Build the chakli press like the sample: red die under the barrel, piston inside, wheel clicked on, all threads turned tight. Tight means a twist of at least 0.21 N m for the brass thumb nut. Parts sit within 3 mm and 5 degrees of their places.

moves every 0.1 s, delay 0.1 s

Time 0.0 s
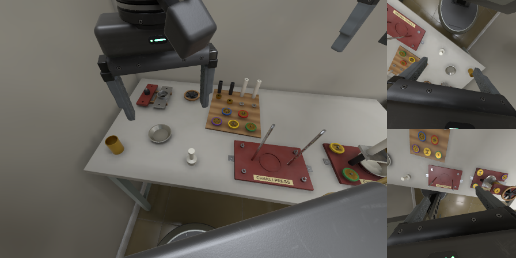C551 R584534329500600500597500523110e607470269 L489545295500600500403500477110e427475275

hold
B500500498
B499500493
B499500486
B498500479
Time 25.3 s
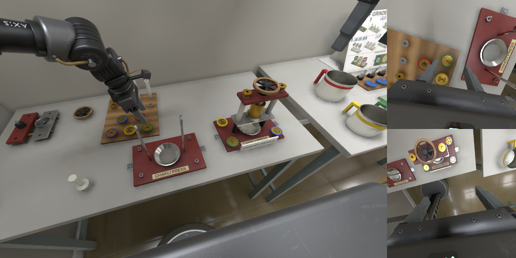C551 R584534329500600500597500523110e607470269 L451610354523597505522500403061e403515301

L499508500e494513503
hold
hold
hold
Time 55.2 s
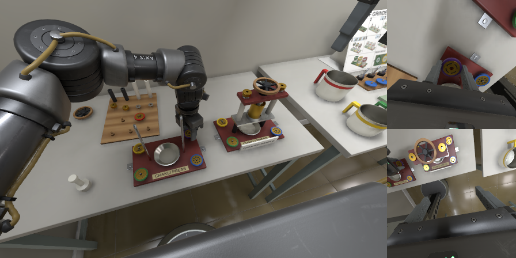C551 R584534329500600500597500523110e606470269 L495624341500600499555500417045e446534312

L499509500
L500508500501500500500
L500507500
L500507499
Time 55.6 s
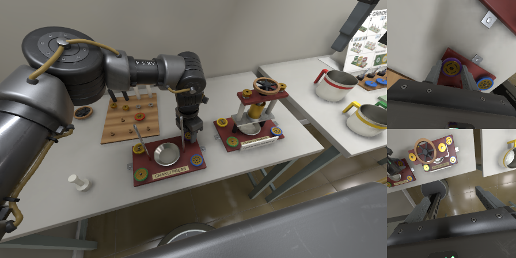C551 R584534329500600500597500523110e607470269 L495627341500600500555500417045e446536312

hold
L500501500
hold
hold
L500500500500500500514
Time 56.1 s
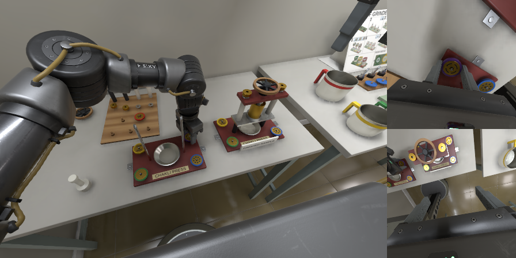C551 R584534329500600500597500523110e606470269 L495629341500600500555500417045e446537312

hold
hold
hold
L500498499
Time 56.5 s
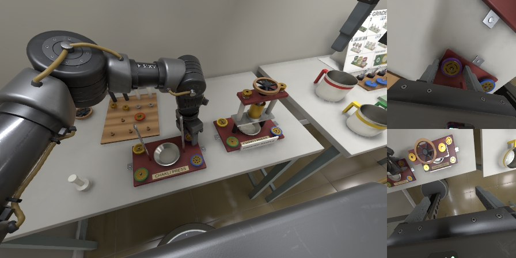C551 R584534329500600500597500523110e606470269 L495629341500600500555500417059e446538312

L500491499
L498482501
L494471509501499498500e493478497
L490464519502498496500
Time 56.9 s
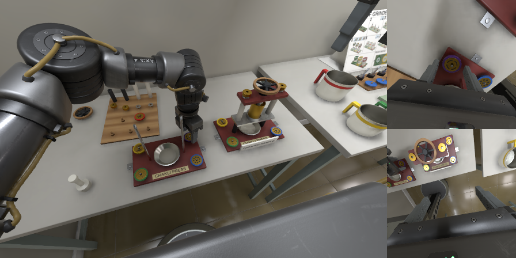C551 R584534329500600500597500523110e606470269 L495624341500600500555500417059e445535312

L483466529503497495500
L477472537504496495500
L472478542504496494500
L471482542505496494479
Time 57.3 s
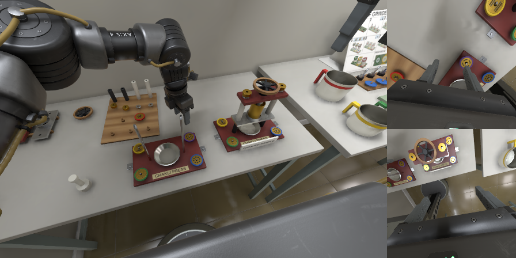C551 R584534329500600500597500523110e607470269 L487610355507600505559500419059e439526311

L469485541505496494500
L467487540506496493500
L464488539506495493500
L463490537506495493500
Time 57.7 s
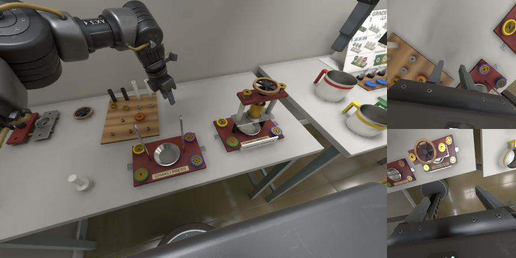C551 R584534329500600500597500523110e606470269 L474604373517598513564500423038e431526310

L460491535507495493500
L458492531507495494500
L456493528507495494500
L454494526507495493500
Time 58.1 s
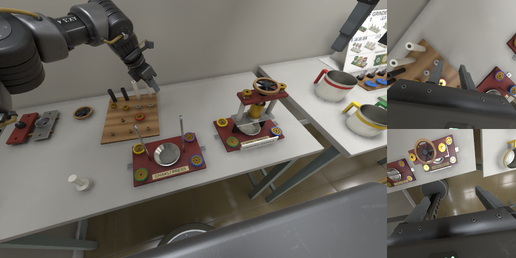C551 R584534329500600500597500523110e607470269 L456600388525594524570500428038e422528310

L453495523507495493500
L450496521507495494500
L449497517507495495500
L449498514507495495500
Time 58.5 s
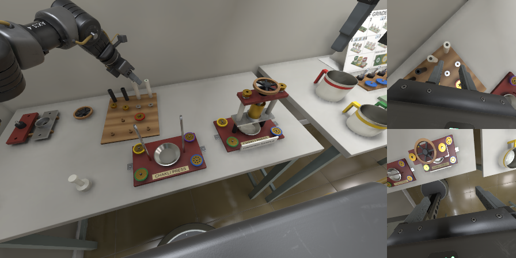C551 R584534329500600500597500523110e607470269 L436598397532588535575499433038e410532309

L449500511507496495500
L447503509506496495500
L448505507505496496500
L453509505505497497500
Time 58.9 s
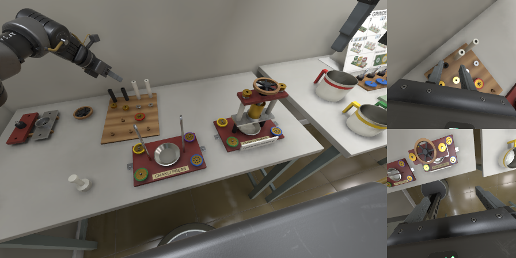C551 R584534329500600500597500523110e607470269 L413598402536582545579500438038e399536306

L467511503504498498500
L480512501502498498500
L493506501501499499500
L498502500
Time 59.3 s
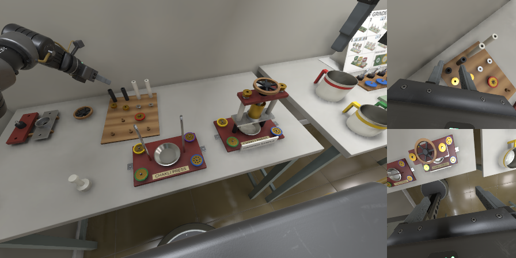C551 R584534329500600500597500523110e607470269 L401603403537579549580499441038e395543305

hold
hold
L500510499
L501521499
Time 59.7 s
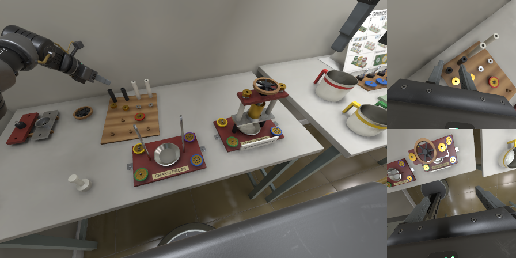C551 R584534329500600500597500523110e607470269 L400603404537579550580500441038e394543305

L501530499
L500531500
L500524500
L500514500
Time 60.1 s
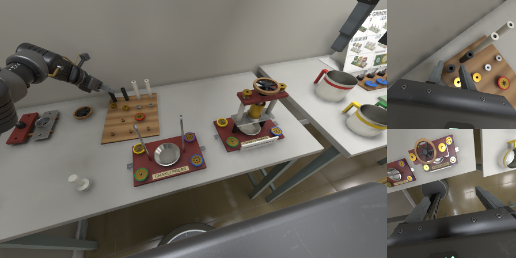C551 R584534329500600500597500523110e607470269 L401616403537579549580500441038e394550305

L500506500
hold
hold
L500500500500500500473
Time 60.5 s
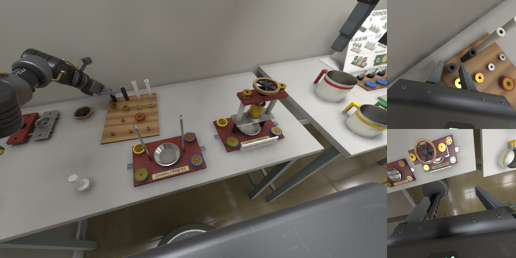C551 R584534329500600500597500523110e607470269 L401618403537579549580500441038e395553306

hold
hold
hold
hold
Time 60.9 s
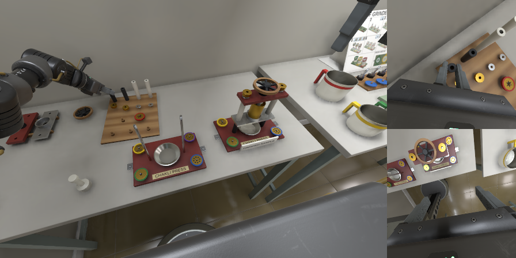C551 R584534329500600500597500523110e607470269 L401618403537579549580500441019e395553306

hold
L500492500
L500483500
L500475499
L502469497500501500500
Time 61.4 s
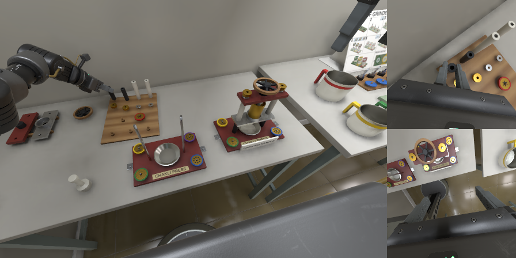C551 R584534329500600500597500523110e607470269 L401614403537579549580500441019e394550305

L506461492500503500500
L511455485500505500500
L516456476500506500500
L520459470500506500500
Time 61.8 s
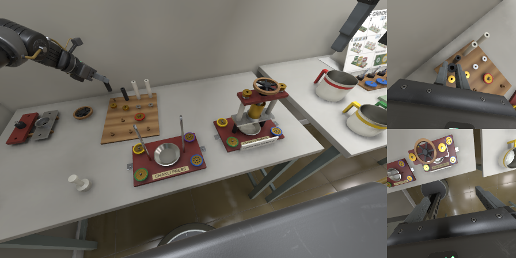C551 R584534329500600500597500523110e607470269 L403599400538579548578500438019e388538301

L524464466499507500500
L526469464499507500500
L528473462499507499500
L528475461499508499500
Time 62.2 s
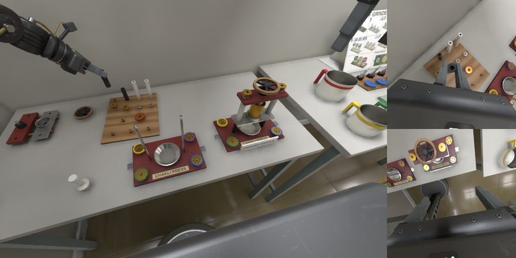C551 R584534329500600500597500523110e607470269 L414582384543579544571501430019e377526291

L529477460500509500500
L530478459500509500500
L530481458499508499500
L531482457499508499500
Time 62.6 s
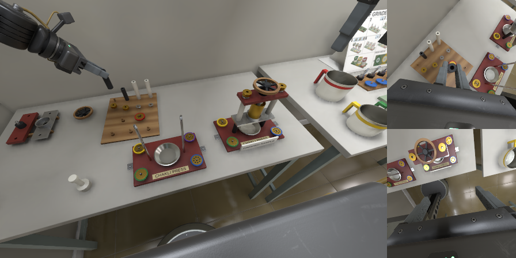C551 R584534329500600500597500523110e607470269 L426572367548579539562501422019e370520282

L531484457499508500500
L531485457499508500500
L531487457499508499500
L531489457499508499500
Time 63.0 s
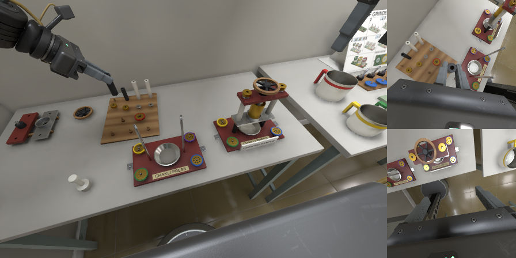C551 R584534329500600500597500523110e607470269 L439565348552579533553501415019e366516275

L531491456499507500500
L532492456499507500500
L532496457499506499500
L530500460499505499500e502493498
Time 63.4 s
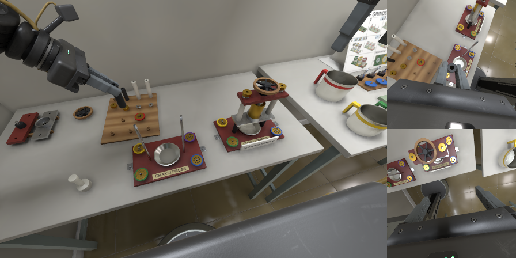C551 R584534329500600500597500523110e607470269 L452561329555579528544501410019e364513272

L521505470500504500500
L513508482500503500500
L507507492
hold
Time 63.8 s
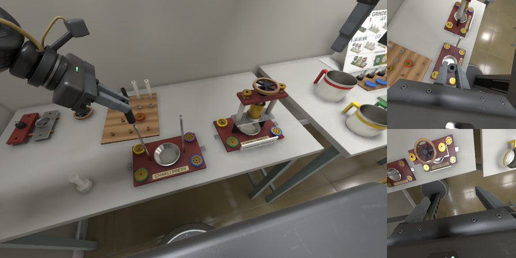C551 R584534329500600500597500523110e607471269 L460563318556579525540501408019e365512272

hold
hold
L500504500
L500508500
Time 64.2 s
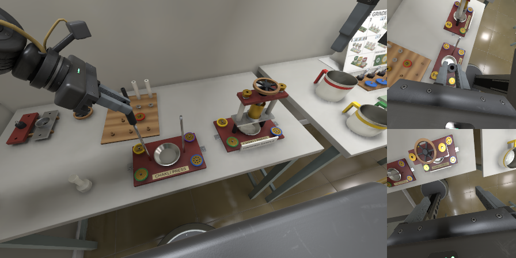C551 R584534329500600500597500523110e607471269 L460564318556579525540500408019e365512272

L500510500
L499508500
L500504500
L500501499
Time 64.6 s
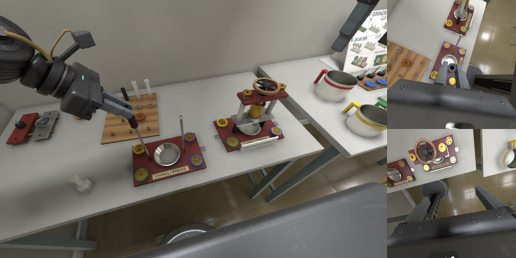C551 R584534329500600500597500523110e607471269 L460568318556579525540500408019e365514273

hold
L500500500
L500501500
L500508500
L500518500
